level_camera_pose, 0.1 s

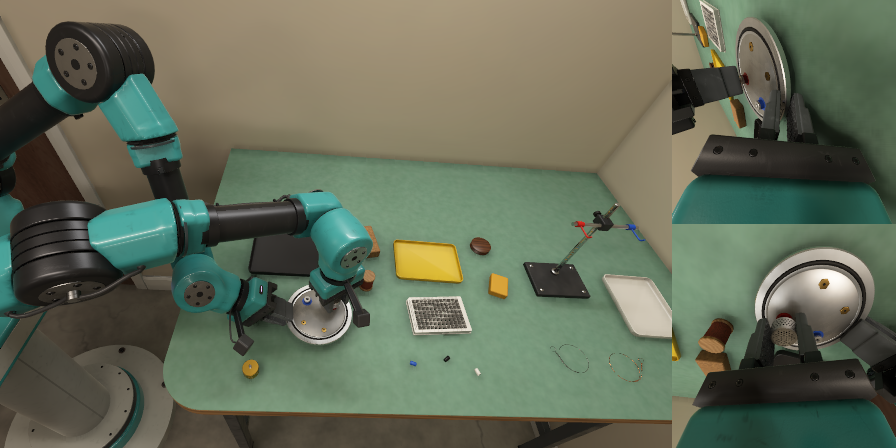R 53 659 389, 1 100 1, -82 1 -57, 29. L -49 686 365, 80 60 4, -60 80 -4, 13. Camera 708, 6 74 67, 100 -9 0
R513665347501600501418501443029 L488672341580560504440580496013

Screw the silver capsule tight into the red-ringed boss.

R513665347500600500401500486025 L488672341579561504440580496009
